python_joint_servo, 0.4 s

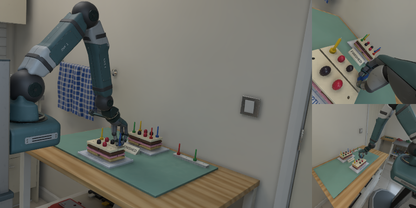R joints -2 35 131 -25 -5, 528 26 102, 4 -5 -100, 99 10 4, 12, tips 15 33 124, 24 60 125, 7 60 126. Torso joints 721. Base. Camera -469 -996 572, 76 63 -19, 65 -75 10
arm.servo_j([-0.030, 0.612, 2.286, -0.441, -0.083])
arm.gripper.move(0.012)
arm.move_thumb(0.015, 0.033, 0.124)
arm.move_index(0.024, 0.060, 0.125)
arm.move_middle(0.007, 0.060, 0.126)
torso.move(0.721)
base.move(0.000, 0.000, 0.000)

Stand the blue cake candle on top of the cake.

arm.servo_j([-0.030, 0.625, 2.282, -0.452, -0.083])
arm.gripper.move(0.000)
arm.move_thumb(0.016, 0.037, 0.124)
arm.move_index(0.024, 0.058, 0.125)
arm.move_middle(0.007, 0.058, 0.125)
